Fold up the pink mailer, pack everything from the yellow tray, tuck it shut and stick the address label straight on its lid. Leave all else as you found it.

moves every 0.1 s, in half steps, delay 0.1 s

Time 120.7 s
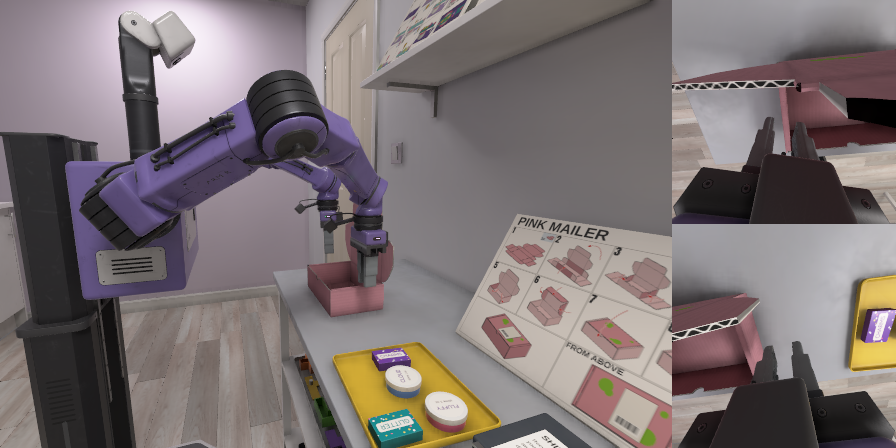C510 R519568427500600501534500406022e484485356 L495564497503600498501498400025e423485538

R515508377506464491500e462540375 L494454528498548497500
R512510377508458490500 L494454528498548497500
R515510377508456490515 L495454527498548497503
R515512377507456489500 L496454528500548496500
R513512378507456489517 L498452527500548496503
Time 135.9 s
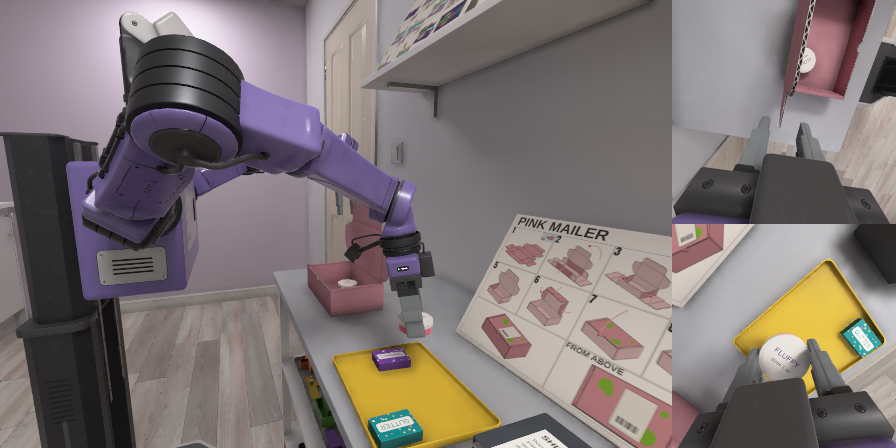C510 R534568380521598495480499402058e467487324 L509537510504599487405500467035e426490539

R462496635502456499500e538476564
R462496635502456499500e536480569
R464496634503454501500e537484574
R464498634503456501500e536488576
R464496634503458501500e535490582
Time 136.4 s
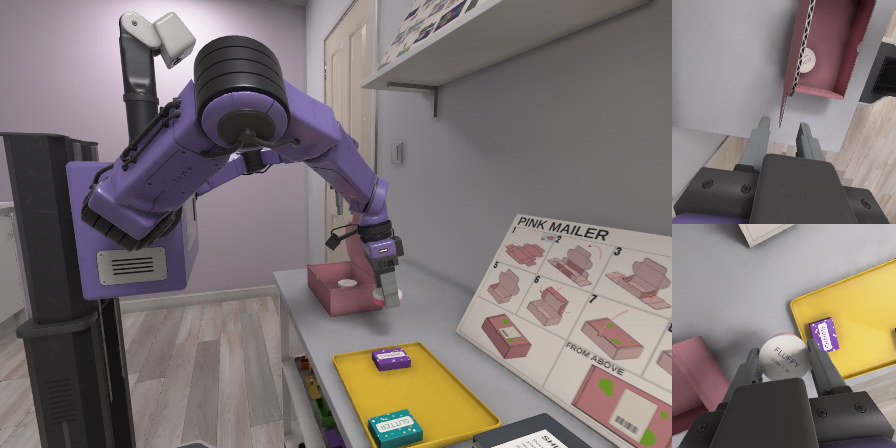C510 R527567408521598502512499401058e475482338 L509537510504599487405500467035e426490539

R464496634502462499500e532492589
R466496634500474500500e527492599
R467498636e523492608
R472500636e518496616
R473502637e512502617
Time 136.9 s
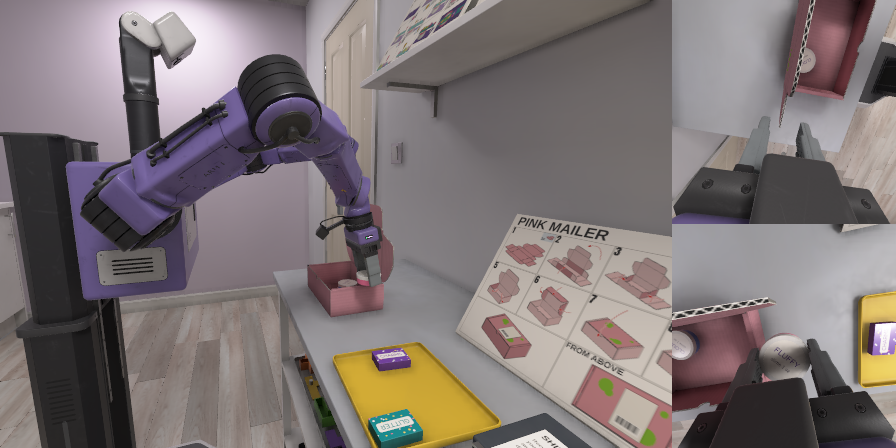C510 R520567436520598505532499405058e482480358 L509537510504599487405500467035e426491539

R477512633
R480530623
R489566592
R497596556e517556565
R503604524
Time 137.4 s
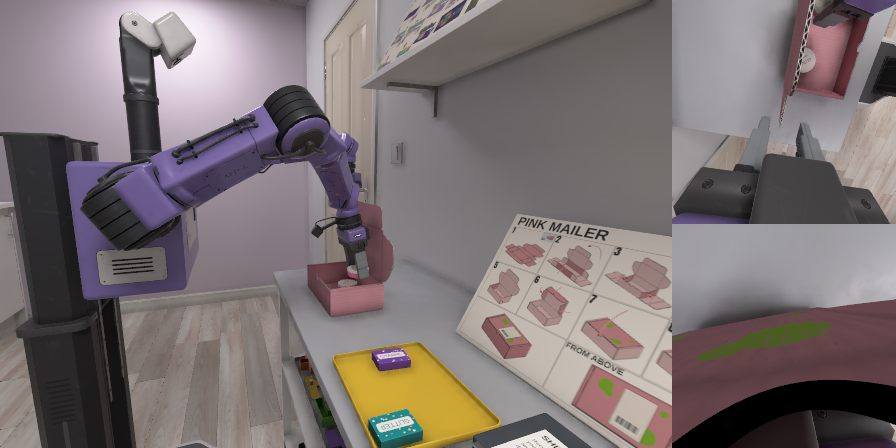C510 R516573461519598505532499405058e484483383 L509537510504599487405500467035e426490539

R503592508
R503566501
R500544500502500499500
R500524500
R502512499502500499514
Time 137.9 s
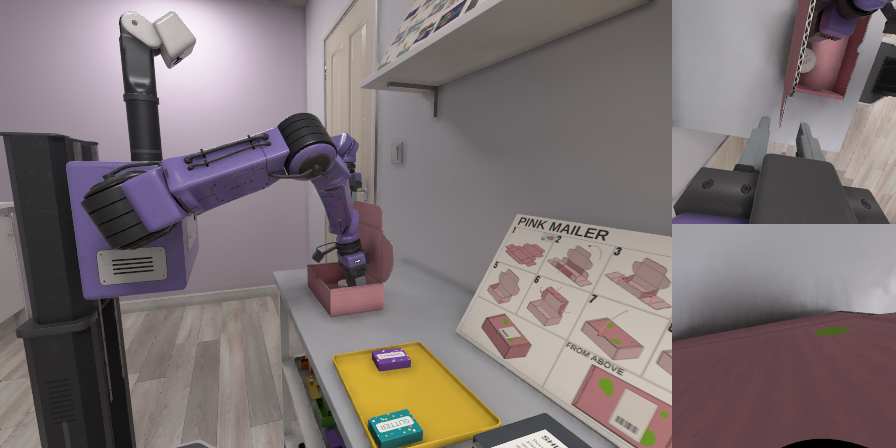C510 R516589463520598506532500405058e487492389 L509537510504599487405500467035e426490539

hold
R500500500
hold
hold
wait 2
R499476498
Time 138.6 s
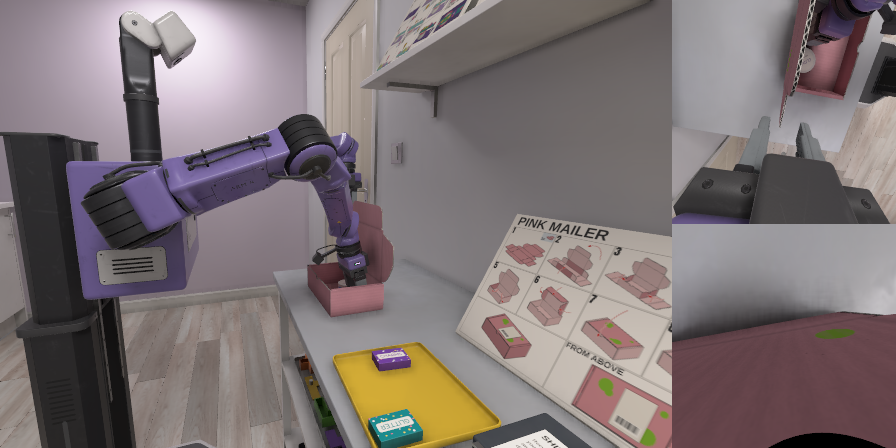C510 R516590463520598507532500405072e487492390 L509537510504599487405500467035e426490539

R499454498e496480486
R499434498e493470478
R498430497e492470479
R499428494e491468478
R500432488
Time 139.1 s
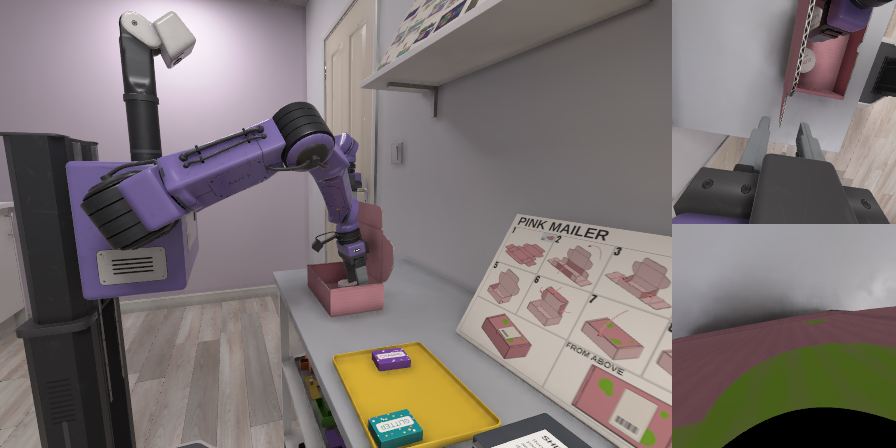C510 R516579462520598507532500405072e486488387 L509537510504599487405500467035e426490539

R503440475
R505452459
R507466444
R509480435
R509490431498494501500e501494433
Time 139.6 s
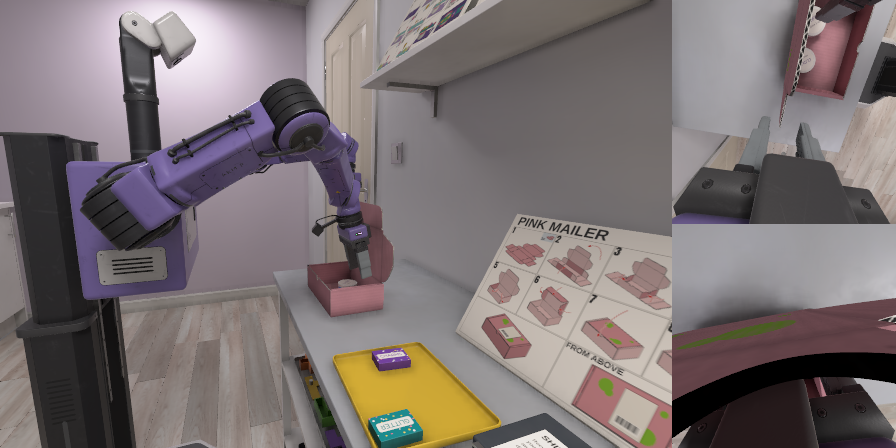C510 R517569456520598507533500405072e484481379 L509537510504599487405500467035e426490539

R509496431498486501500
R509498431498474501500
R510498430500464500500
R509500428500456500500
R508500429500454500500e496532408
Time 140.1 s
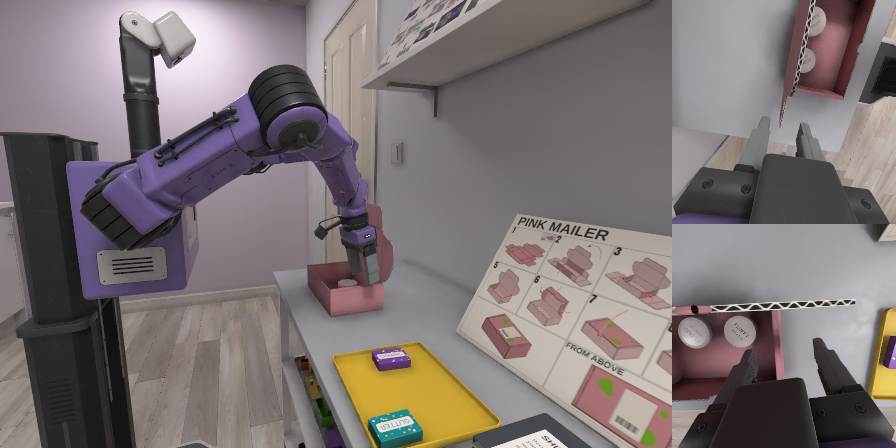C510 R519568440519598510547500412072e484481363 L509537510504599487405500467035e426490539

R508502429498452501500
R509502431498452501500
R510504430498454501500
R509506431500454500500
R508506429500454500500
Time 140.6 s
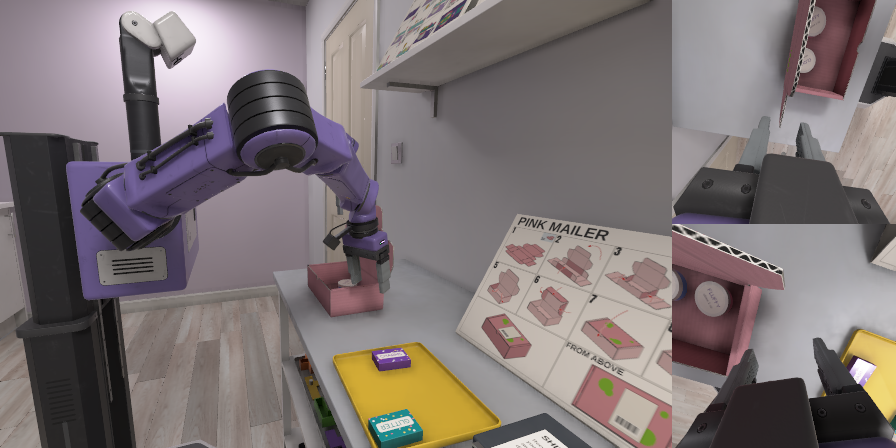C510 R520568425514598516574500433072e482488344 L509537510504599487405500467035e426490539

R508506429500452500500
R509506431500452500500e477542437
R509508431498452501500e476540442
R509508431498454501500e476542447
R509508431500454500500e473532453
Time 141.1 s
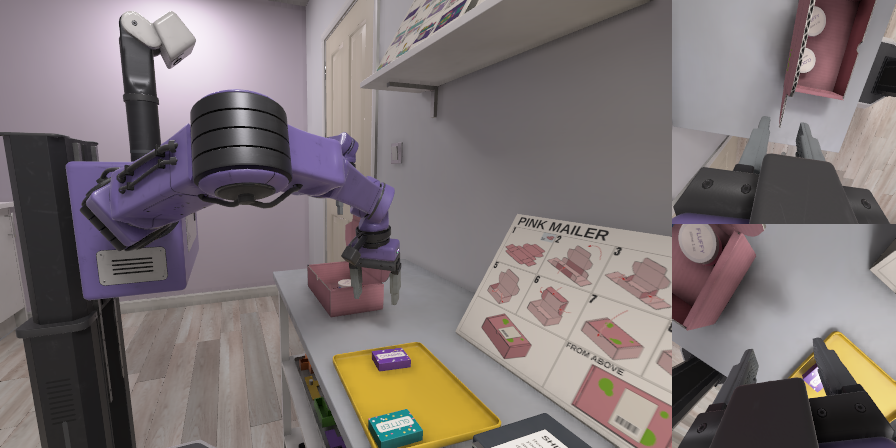C510 R522569410508598520593500463072e477496330 L509537510504599487405500467035e426490539

R509510431500454500500e472530456
R509512431500454500503e474528462
R511516432499452498500e478528469
R513522435499452498500e482526476
R516530438497452499500e489526483
